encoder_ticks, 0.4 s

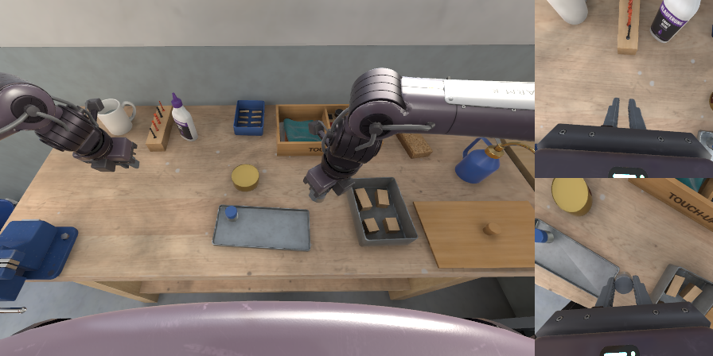R joints 100 43 -105 120 -73 -4 133, 422 -127 110, 11 8 -99, 55 -84 0, 31. L joints 78 75 -83 106 -69 -14 118, 509 361 105, 33 -1 -94, -1 -100 0, 16. Torso joints 792. Base. Head 0 56. Camera 127 1 610, 56 0 -83, 0 -100 0
3180,2539,853,3410,1214,2008,3557,31,2934,2899,1105,3259,1263,1889,3392,16,792,0,0,2048,2048,2686

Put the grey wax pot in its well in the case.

3221,2533,807,3250,1234,2059,3549,26,2934,2900,1106,3260,1262,1889,3392,16,791,0,0,2048,2047,2686
